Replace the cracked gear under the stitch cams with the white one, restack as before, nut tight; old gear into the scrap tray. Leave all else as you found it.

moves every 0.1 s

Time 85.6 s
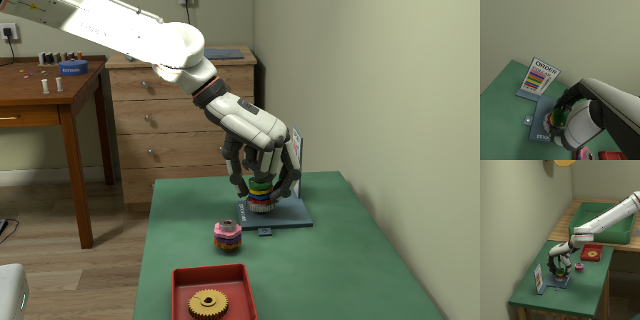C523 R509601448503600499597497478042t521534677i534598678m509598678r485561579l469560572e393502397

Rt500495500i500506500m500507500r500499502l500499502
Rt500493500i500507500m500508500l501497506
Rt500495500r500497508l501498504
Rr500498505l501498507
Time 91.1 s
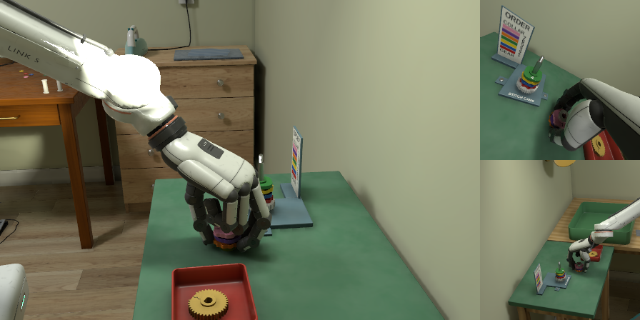C523 R494609421503600499598497478040t522534677i534596678m509596678r486557590l470556581e375500386

R500493499t500510498i499495499m499496499r500500496l501501496
R500486500t500511498i499494499r500500496
R500477500r500501496l500501497
R500469501t501510498r499501496l500501497
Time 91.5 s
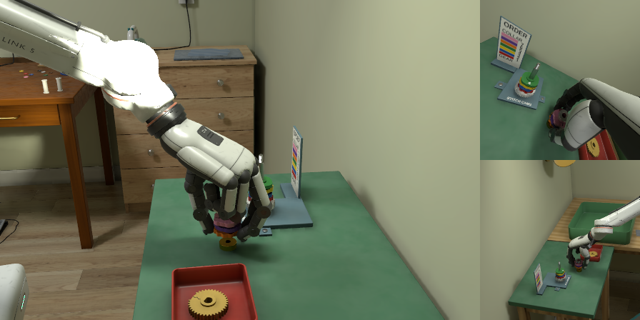C523 R495602421503600499597497478040t521535676i534596678m508596678r486557585l470558577e373500385

R501460503t501512498i499493499m500495499r499501496l500501497
R503456506t501513497i499492498m500494498r499501496l500501497
R507455512l500501497
R510459518r500502498
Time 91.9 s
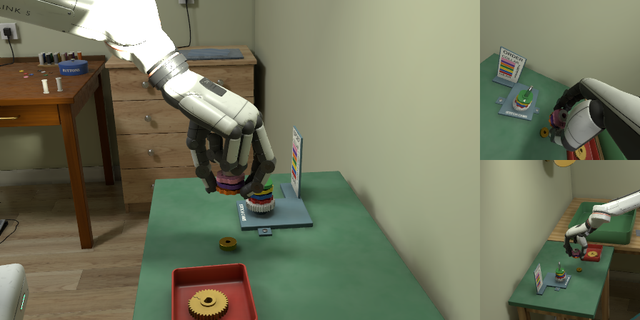C523 R497584425503600499597497478039t521534676i534595678m509595678r486558581l469559573e370500383

R513470524i499493498r500502498
R516481528
R519491532
R520497534
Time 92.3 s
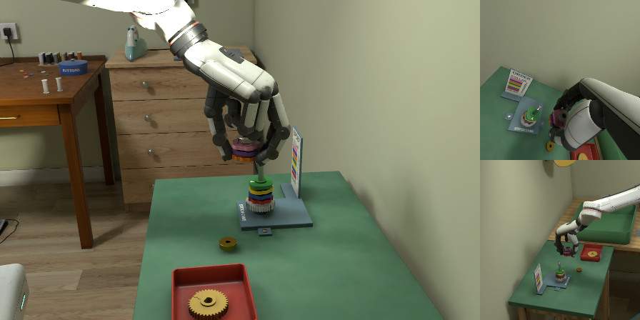C523 R504576438502600499597497478039t521534676i534595678m509595678r486560580l469559572e379500388

R517500531
R514501525
R509501516
R505501510
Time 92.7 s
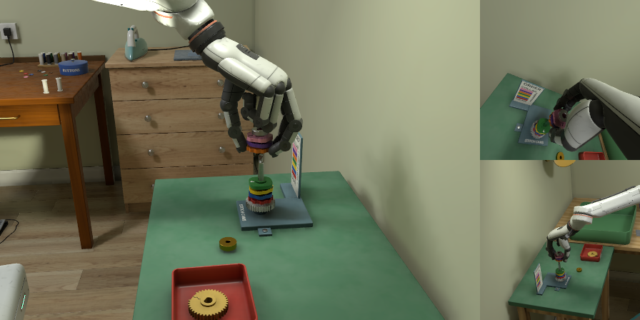C523 R509577448502600499597498478039t521534676i534595678m509595678r486560580l469559572e388501394

R502500504
hold
hold
hold
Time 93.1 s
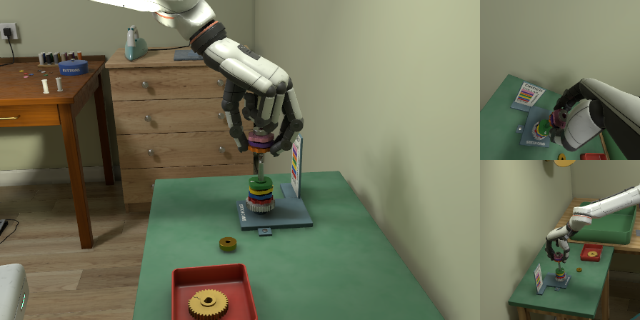C523 R510577449503600499597497478039t521534676i534595678m509595678r486560580l469559572e389501395

hold
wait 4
R499504499
R499509498
R499514498
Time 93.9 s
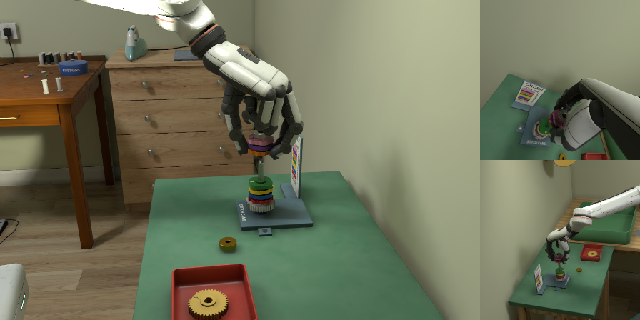C523 R510580449503600499597497478039t521534676i534595678m509595678r486560580l469559572e389501395

R500515499
R500516499
R499516499
R499516499
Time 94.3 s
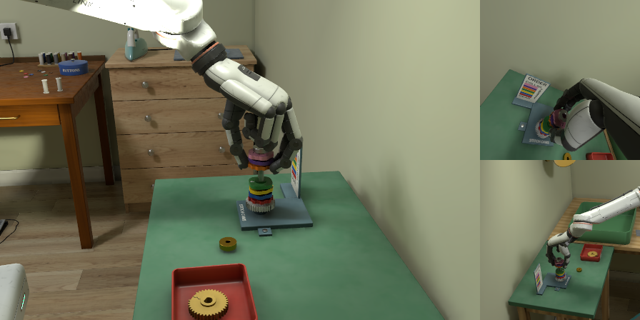C523 R510587449503600499597497478039t521535676i534595678m509595678r486560580l469559572e390501395

R499515499
R499512499
R499508499t500510498i499495499m500496499r500501499
R499504499t500503500i500498500m500499500
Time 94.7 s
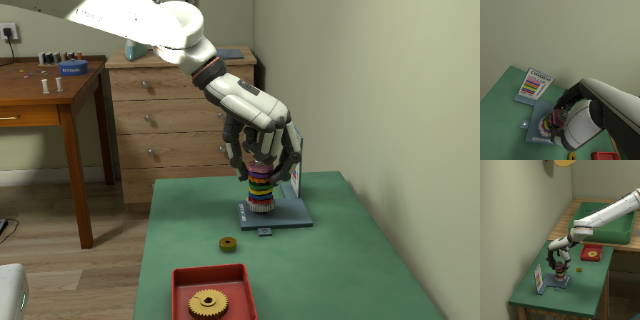C523 R510593449503600499597497478039t521535676i534596678m509595678r486560580l469559572e391501396

Rt500499500i500501500m500501500r500499500
Rt500499500i500501500m500501500r500499500
Rt500498500i500502500m500502500
Rt500498500i500502500m500502500
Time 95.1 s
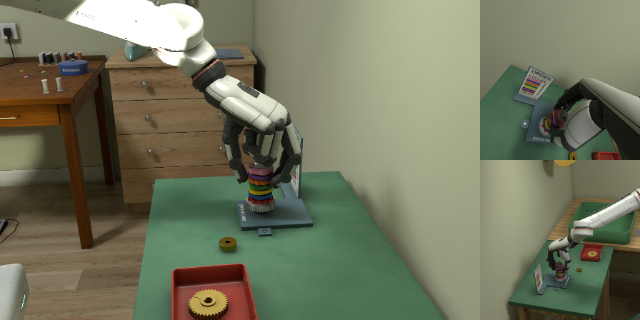C523 R510593448503600499597497478043t521532677i534598678m509597678r486559580l469559572e392501396

Rt500495500i500507500m500507500r500500502l500499502
Rt500495500i500507500m500508500r500499502
Rr500498508l501497507
Rr500499506l501498505
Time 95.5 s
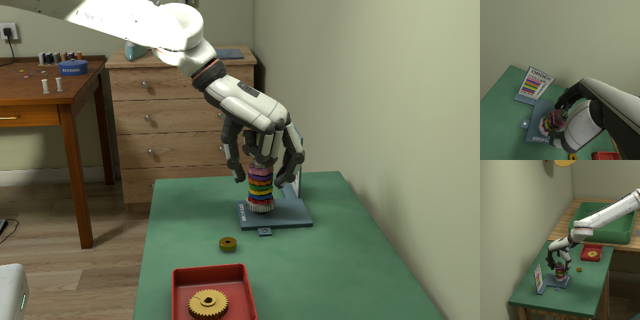C523 R509593448503600499597497478056t521528677i534605678m509605678r486558583l469557576e391501396

Rr500499504
Rr500500503l500500502
Rl500500502
Rr500500503l501500502
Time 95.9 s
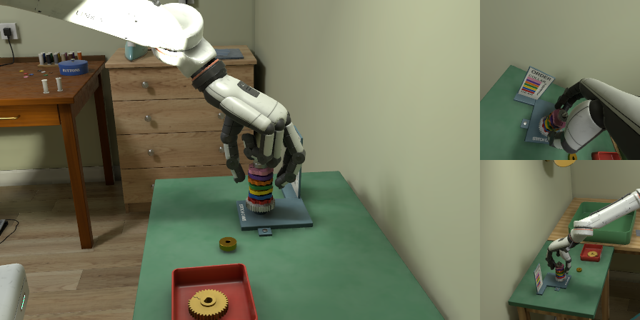C523 R509593448503600499597497478057t521527677i534605678m509606678r486557589l469556581e391501396

Rr500500503l501500502
Rr500500503l501500502
Rr499500503l500500503
R500498499
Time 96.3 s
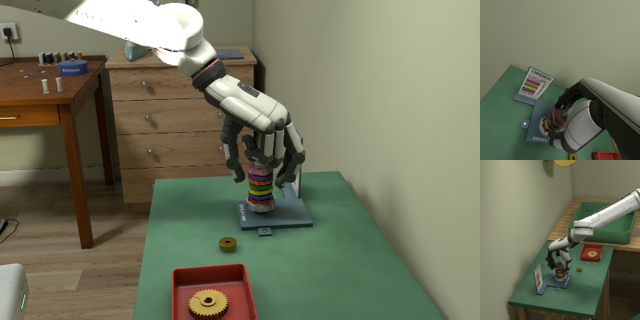C523 R509593448503600499597497478057t521527677i534605678m509606678r486557593l470556584e391501396

R500490499r500500501l500499502
R499480499
R499470499
R499466499
